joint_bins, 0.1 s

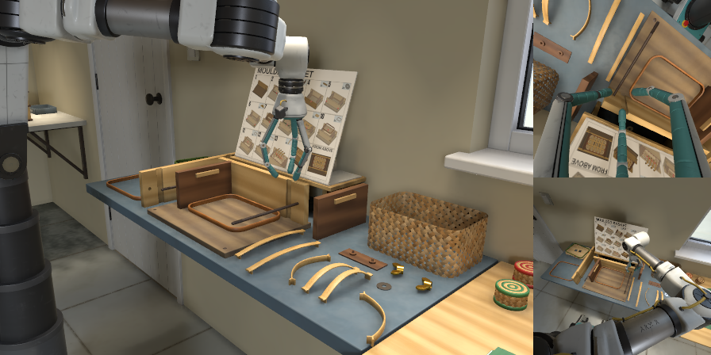R joints 81 65 -91 108 84 -79 -41, 545 -352 160, 2 6 -100, 10 99 6, 44, tips 0 -29 200, 25 14 199, -24 14 200. Torso joints 448. Base. Camera -317 -1084 483, 70 65 -28, 68 -73 0

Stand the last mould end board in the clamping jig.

127 129 130 115 131 128 115 64 128 128 128 128 128 128 128 128 128 128 128 128 128
